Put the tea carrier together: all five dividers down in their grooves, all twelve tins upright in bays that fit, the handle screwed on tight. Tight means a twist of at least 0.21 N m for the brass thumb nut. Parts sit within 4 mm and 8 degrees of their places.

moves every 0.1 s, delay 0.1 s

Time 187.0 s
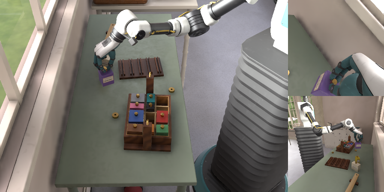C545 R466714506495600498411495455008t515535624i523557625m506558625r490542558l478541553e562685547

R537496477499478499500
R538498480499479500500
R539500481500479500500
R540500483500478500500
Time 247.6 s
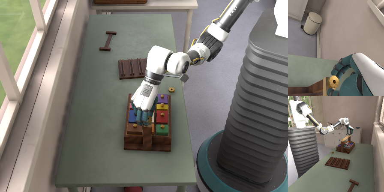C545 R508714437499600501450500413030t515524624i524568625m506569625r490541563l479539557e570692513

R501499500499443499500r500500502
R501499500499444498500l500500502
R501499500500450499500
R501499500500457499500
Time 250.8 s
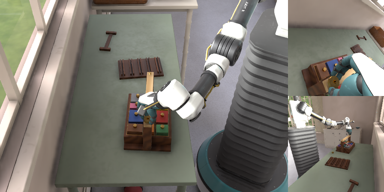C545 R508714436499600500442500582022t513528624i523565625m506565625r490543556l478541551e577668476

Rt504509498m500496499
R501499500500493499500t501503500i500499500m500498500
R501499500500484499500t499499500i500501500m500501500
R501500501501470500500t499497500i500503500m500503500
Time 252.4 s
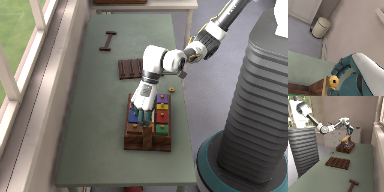C545 R508714437499600501473501404030t515525624i523569625m506569626r490539564l478539557e567691515

R501499500499444499500l501500502
R501499500499449498500r500501501
R501498500500456498500
R501499500500461499500t500505500i500496500m500494500
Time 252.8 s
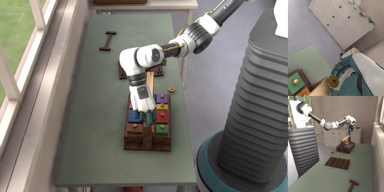C545 R508714437500600500543501410030t515525624i523569625m506569626r491540566l479539559e557678508

R502499500500469500500
R502499501500478500500t500505500i500496500m500494500
R502499501500494500500t500502499i500499500m500499499
R502500501500510500500t500507498i500498499m500497498l500500499
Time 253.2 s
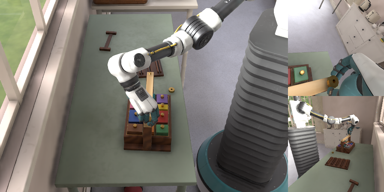C545 R508714436500600500573500432024t515527625i524566626m506565626r491540566l479539559e553663495

R502501502500525501500t500511497i499496499m500495498r500500497l500500497
R502500502500533501500t500512497i499496499m500494498
R502499501500539500500i499495499
R502500500500546500500t502510497m499493497r499500497l501501498
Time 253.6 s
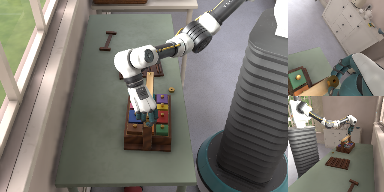C545 R508714437499600501547501412022t514529624i524566625m507565626r491540563l479539557e555673504

R502500500499553500500l501501498
R502500500499556501500r500500497l501501498
R502500500499557500500r500501497l500500498
R502500499500559500500
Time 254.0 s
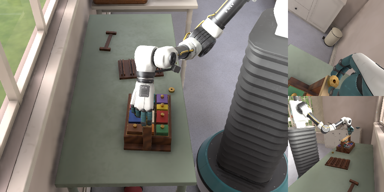C545 R508714437500600500479500402022t514529624i524566625m506565625r490540560l479540554e563687515

R501499499500561500500r500501497l500500498
R501499499501561501500
R501499499501562501500
R501499499501561501500t503511498r499501499l500501499
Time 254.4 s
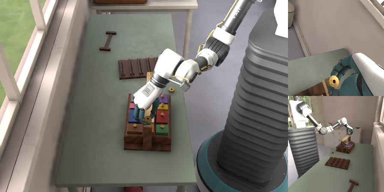C545 R508714437501600500415500448022t514528624i524565625m506564625r490541557l479540552e577694508

R501499499501561500500
R501499499501561500500
R501499499501560500500
R501499499501556501500
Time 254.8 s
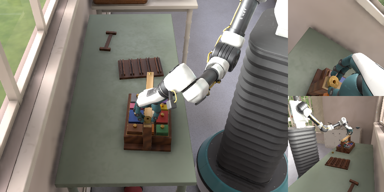C545 R508714437501600499404501526022t514528624i523565625m506564625r490542556l478541551e583688492

R501499499501550501500
R501499500501538500500
R501499500501524499500t503509498i500498499m500497499r500501499
R501499500501505499500t501502500i500499500m500499500r500500499
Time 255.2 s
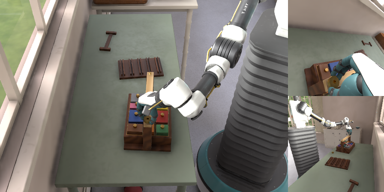C545 R508714437499600499433500574022t513528624i523565625m506564625r490542556l478541551e579673479

R501499500501487500500t500498500i500501500m500501500r500499500
R501499500500469500500t500496500i500503500m500503500r500500501
R502500500500457500500
R502500501500448500500
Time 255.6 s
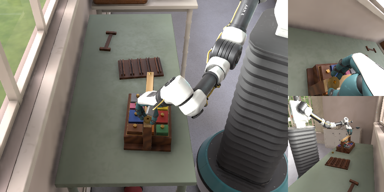C545 R508714436500600500421500561027t513525624i524566625m505567625r490542557l478541551e580676480

R502500501501442500500t501500500r500500501l500499501
R501500501500439500500m500501500r500500503l501498503
R501500501500439500500i500501500m501501500r500499504l500499505
R501500500500440500500
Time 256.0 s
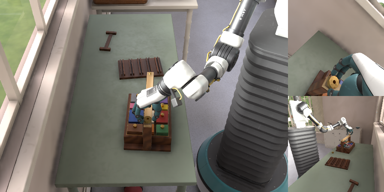C545 R508714437501600500400501499029t514524624i524568625m505568625r490542558l478540553e583690495

R501500500500440500500t501500500r500497504l500500502
R501500499499439500500r500498504l500500502
R501500500499439499500
R501500500499440499500
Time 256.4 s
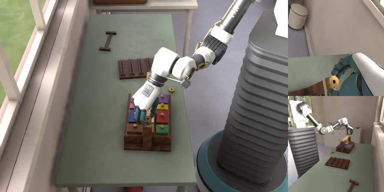C545 R508714437499600501440500420030t515524624i524569625m506569625r490539564l478540557e574693510

R501499500499442499500r500501501l501500502
R502499500499444499500r500501501
R501499500500445499500
R501499500500450499500r500500501
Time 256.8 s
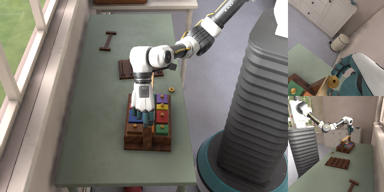C545 R508714437499600500514501401030t515524624i524569625m506569625r490540566l479540559e561685514

R501498500500456499500
R502499500500463499500t500505500i500496500m500495500
R502499501500470499500
R502499501500480500500t500505500m500495500
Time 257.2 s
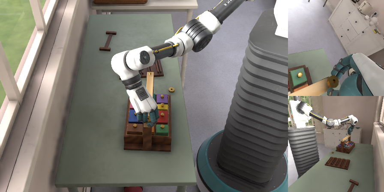C545 R508714436500600500565500424026t515526624i524567625m506566625r490540566l479540559e554670500

R502500501500497500500t500501499i500501500m500499499
R502500501500514501500t500505499i500499500m500497499r500500499
R502500502500527500500t500510497i499496499m500496498r500500497l500500498
R502500501500534500500t500512497i499495499m500494498
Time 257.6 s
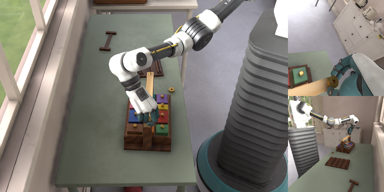C545 R508714436500600500565501424024t515527624i524566625m507565626r490540566l479540559e554666497

R502500501500541500500r500500497l501500497
R502500500500548500500t502511498i499495499m499493498r500500497
R502500500500554500500r500500497l501501498
R502500500499557500500r500500497l500500498
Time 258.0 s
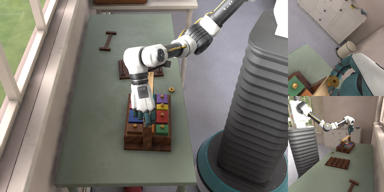C545 R508714437500600501513501401022t514529624i524566625m506565626r490540562l479540556e558681511

R502500500499557501500r500500497l500500498
R502500499500559501500
R501500499500560500500r500501497l500501498
R501500499500562500500
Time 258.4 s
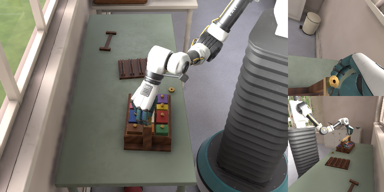C545 R508714437500600500440500420022t514529625i524566625m506564626r490540559l479540554e570692514

R501500499501562501500
R501500499502561501500t503511497r500501499l500501498
R501500499501560500500
R501500499501560500500
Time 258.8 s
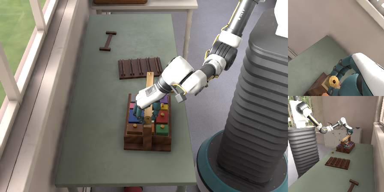C545 R508714437500600499400500490022t514528625i524565625m506564626r490541557l478541552e582693499

R501500499501559500500r499502499
R501499499501556500500
R501499500501548500500
R501499500501536500500
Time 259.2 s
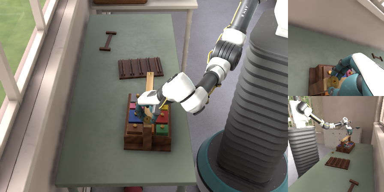C545 R508714437500600499421501562022t513528624i523565625m505564625r490543556l478542551e581680483

R501499500501524500500
hold
hold
hold
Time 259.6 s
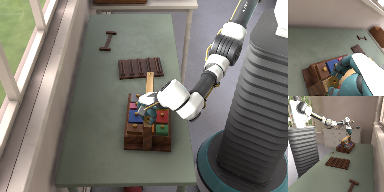C545 R508714437499600500442500581021t513528624i523565625m505564625r490543556l478542551e577669476

R501499500500493499500t503507498i500497499m500497498
R501500500500485500500t500501500i500499500m500499500
R501500500500472500500t500498500i500502500m500502500
R501500500501462500500t500497500i500504500m500504500
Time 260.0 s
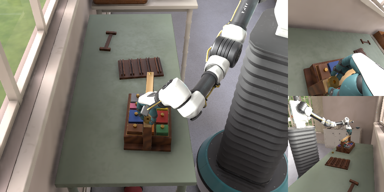C545 R508714437499600499432500574023t513527625i524565625m505565626r490543556l478542551e578672478

R501500501501453499500t500497500i500504500
R502501501501448500500i500502500
R502500501500446500500
R502500501500445500500m500501500r500498504l500498504
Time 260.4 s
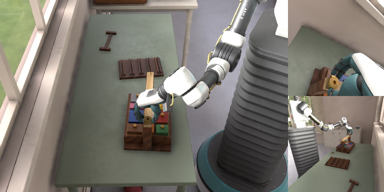C545 R508714436500600500402500519030t514524625i524569625m505568625r490543556l478542551e583686489

R501499500500445500500t501501500m501501500r500499504l500499503
R501500500499445500500r500498507l501498506
R501500500499445500500l501500503
R501501500499445500500r500500503l500500503
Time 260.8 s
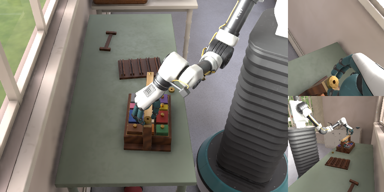C545 R508714437500600500415500448030t514525625i524569625m506569625r490541562l478540556e580694504

R501500500500445500500r500500502l500500502
R501500500500446499500r500500502
R501499500500445499500
R501500500500446499500r500500502l501500501
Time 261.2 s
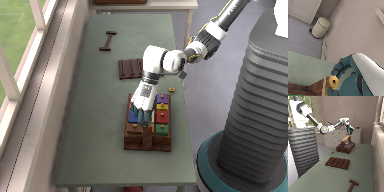C545 R508714437499600501472501404030t514525625i524569625m506569625r490540565l478540558e568691514

R501500500499449499500
R501499500499454498500t501506500i500496500m500495500l501499501
R502499501500465499500
R502499501500477499500t500506500i500495500m500495500
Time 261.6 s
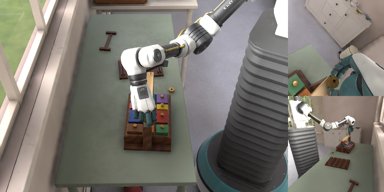C545 R508714436500600500537500407025t515527625i524567625m506567625r490540566l479539559e557680509

R502500501500494500500t500500499i501500500m500495500
R502500500500510500500t500504499i500499500m500499500
R502500501500526500500t500509498i499497499m500498499r500500498l500501499
R501500501500538500500t501514497i499495499m500496498r500500497l500500497
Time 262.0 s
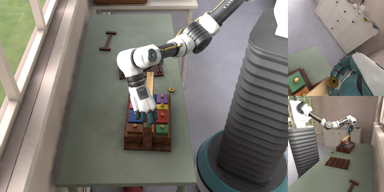C545 R508714436500600500540500408023t515527625i524566626m506564626r490540566l479539559e556676506

R502500501500547500500t502511498m500496498l501500497
R502500500500552500500t503510497m500495497r500500497l501500497
R502500499500554500500t503511497i499494498m500494497r500500497
R502500499500555501500t503512497l500500498
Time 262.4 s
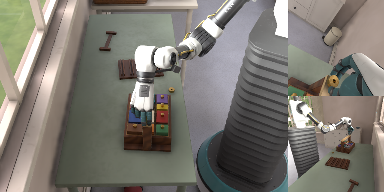C545 R508714437500600500478501402021t514529624i524566626m507564625r490540563l479539556e563687515

R502500499500555501500r500500497l500500498
R502500499500556501500l500500498
R501500499500555500500r500501497l500501498
R501500499501555501500
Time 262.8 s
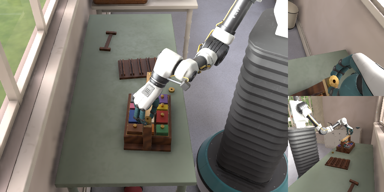C545 R508714437501600500423500436021t514529625i524565625m507564625r490540560l479539554e576694509

R501499499501555501500
R501499499501555501500t504513497r500501498l500501499
R501499499501555500500
R500499499501554500500
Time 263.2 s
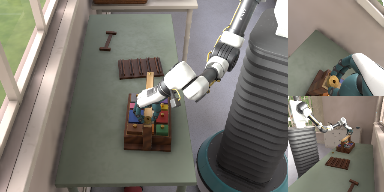C545 R508714437500600499401500513021t514529625i524565625m507564625r490541557l478541552e583690495

R500499499501551500500
R500499499501545501500r500501499l500501499
R500499500501536501500
R500499500500524500500t504510498i499497500m499496499
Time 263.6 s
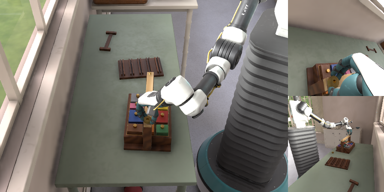C545 R508714437500600500429500570021t514528625i524564625m507564625r490542556l478542551e580676481

R500499500500507500500t502503500i500499500m500499500l500499501
R500499500500490500500t500499500i500501500m500501500r500499501
R501500500501474500500t500497500i500503500m501503500
R501500500501462499500t501497500i500504500m500504500
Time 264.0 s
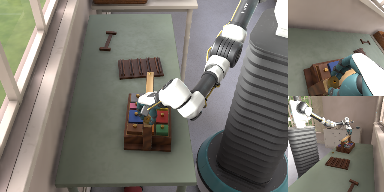C545 R508714436499600499432500574024t513526625i524565625m506565625r490542557l478541552e578672478

R502500501501453499500i500502500
R502500501500448500500
R502501501500446500500r500499503l501499503
R501500501500445500500r500498503l501499504
